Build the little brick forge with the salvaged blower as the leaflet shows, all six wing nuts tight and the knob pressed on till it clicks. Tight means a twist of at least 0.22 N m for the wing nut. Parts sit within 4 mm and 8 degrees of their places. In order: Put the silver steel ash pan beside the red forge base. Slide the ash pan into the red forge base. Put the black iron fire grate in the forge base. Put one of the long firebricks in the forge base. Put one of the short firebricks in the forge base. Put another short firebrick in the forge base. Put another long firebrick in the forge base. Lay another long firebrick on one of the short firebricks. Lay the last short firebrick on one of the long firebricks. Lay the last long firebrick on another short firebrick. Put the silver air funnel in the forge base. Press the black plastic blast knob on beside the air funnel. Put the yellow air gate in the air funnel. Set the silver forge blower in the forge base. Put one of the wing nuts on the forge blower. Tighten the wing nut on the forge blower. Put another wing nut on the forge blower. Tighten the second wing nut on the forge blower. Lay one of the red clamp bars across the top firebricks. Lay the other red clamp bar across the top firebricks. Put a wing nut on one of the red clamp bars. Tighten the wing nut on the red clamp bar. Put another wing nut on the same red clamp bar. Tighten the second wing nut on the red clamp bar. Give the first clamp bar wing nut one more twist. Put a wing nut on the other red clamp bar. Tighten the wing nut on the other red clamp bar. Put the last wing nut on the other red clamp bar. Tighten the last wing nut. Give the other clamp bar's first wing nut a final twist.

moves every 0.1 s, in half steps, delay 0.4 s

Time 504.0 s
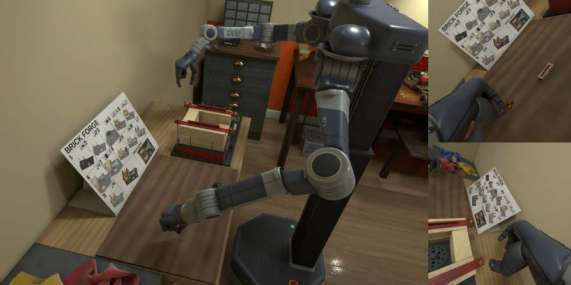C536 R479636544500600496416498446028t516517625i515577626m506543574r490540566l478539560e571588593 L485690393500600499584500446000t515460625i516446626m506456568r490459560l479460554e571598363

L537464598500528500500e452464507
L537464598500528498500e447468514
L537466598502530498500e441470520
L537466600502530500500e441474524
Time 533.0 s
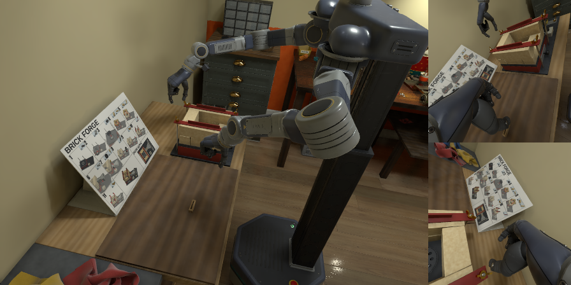C536 R471654539500600500416500446028t516517625i515577626m506543574r490540566l478539560e563594585 L513659442500600500561500421028t515483624i515423625m506456574r490460566l478461559e558568360

hold
hold
hold
R502508504
R502518506
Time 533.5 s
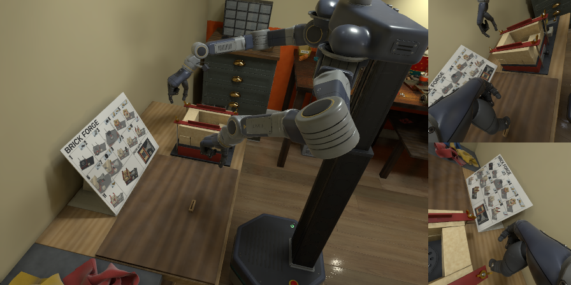C536 R471654539500600500416500446028t516517625i515577626m506543574r490540566l478539560e563594585 L513659442500600500561500421028t515483624i515423625m506456574r490460566l478461559e558568360

R502522504
R504524502 L502500502
R504518502
R502510504
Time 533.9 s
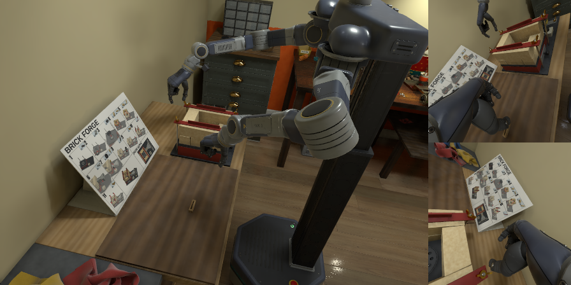C536 R471655540500600500416500446028t516517625i515577626m506543574r490540566l478539560e563595585 L513659442500600500561500421028t515483624i515423625m506456574r490460566l478461559e558568360

R501504508
R499500512
R501498514
R505498516t499499500
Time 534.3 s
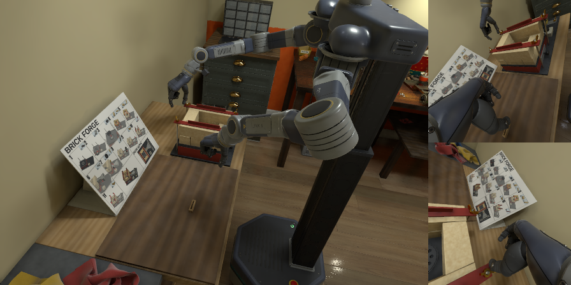C536 R471660540500600500416500446028t516517625i515577626m506543574r490540566l478539560e563597584 L513659442500600500561500421028t515483624i515423625m506456574r490460566l478461559e558568360

R509500519
R513500519t496496500
R517500519t495495500
R519500517t495492500
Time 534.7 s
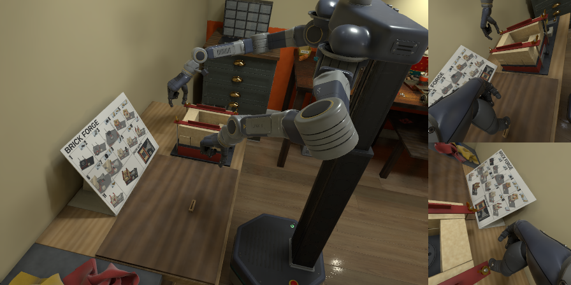C536 R470661542500600500416500446027t517518625i515577626m506543574r490540566l478539560e564598584 L513659442500600500561500421028t515483624i515423625m506456574r490460566l478461559e558568360

R515500513t494490500
Rt494487501
Rt494486501
R507502510t495484501
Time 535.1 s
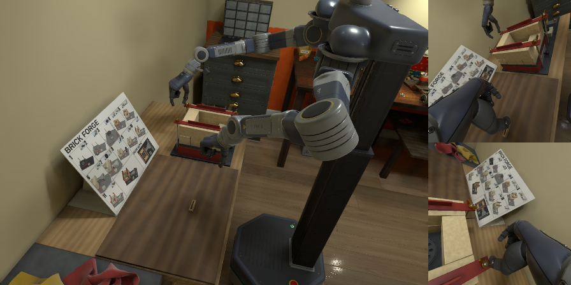C536 R472660544500600500416500446022t518523624i515577626m506543574r490540566l478539560e566598585 L513659442500600500561500421028t515483624i515423625m506456574r490460566l478461559e558568360

Rt495484500
Rt495483500
Rt495482500
Rt495481500
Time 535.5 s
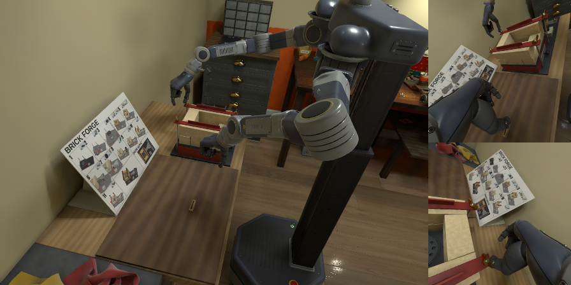C536 R473660545500600500416500446021t516524624i515577626m506543574r490540566l478539560e567599586 L513659442500600500561500421028t515483624i515423625m506456574r490460566l478461559e558568360

hold
R507502508t495480500
R504500504t494479500e494492498
R496500502
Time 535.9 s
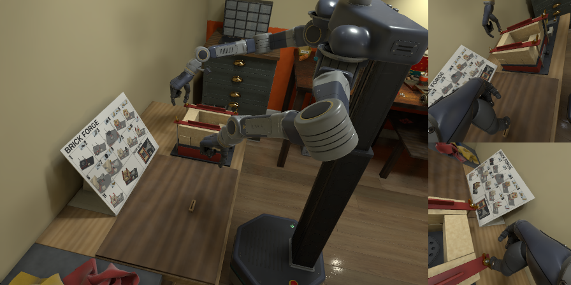C536 R473660545500600500416500446023t516522624i515577626m506543574r490540566l478539560e567599586 L513659442500600500561500421028t515483624i515423625m506456574r490460566l478461559e558568360

R488502503t496480499
R488504505
Rt496488499
Rt500494500
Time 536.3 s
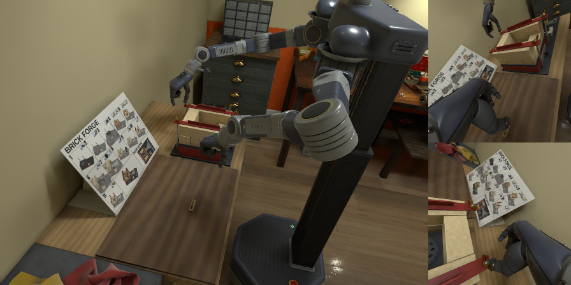C536 R472660544500600500416500446026t514519624i515577626m506543574r490540566l478539560e566598586 L513659442500600500561500421028t515483624i515423625m506456574r490460566l478461559e558568360

Rt502500500
R504498500t503505500
Rt504508500
R502498498t504509501
